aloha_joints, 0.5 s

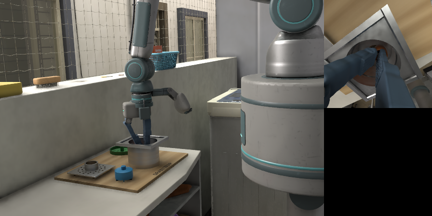R joints 5 53 117 -1 10 -126, 483 -44 913, 0 0 -100, -86 -51 0, 5. Torso joints 385. Camera 82 1015 1232, 30 -94 -17, -95 -30 -4
[0.096, 0.922, 2.040, -0.011, 0.181, -2.193, 0.05, 0.385]

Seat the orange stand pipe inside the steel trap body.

[0.096, 0.872, 2.065, 0.004, 0.203, -2.144, 0.08, 0.384]
